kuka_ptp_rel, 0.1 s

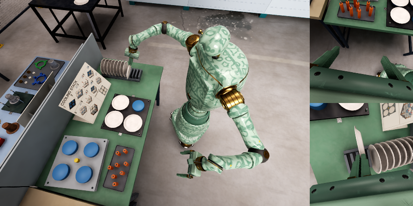R joints 74 73 -65 100 107 -88 -13, 518 -416 217, 34 10 -94, 86 -44 27, 2. L joints -21 64 42 120 108 -84 1, 420 446 240, 58 -27 -76, -53 -84 -11, 110. Torso joints 337. Base. Camera 574 502 1127, -13 -47 -87, -95 30 -2

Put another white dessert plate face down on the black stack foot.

R: PTP_REL {A1 -1.13, A2 -0.59, A3 -0.71, A4 5.61, A5 -7.56, A6 1.30, A7 6.13}
R: GRIP(0.0)
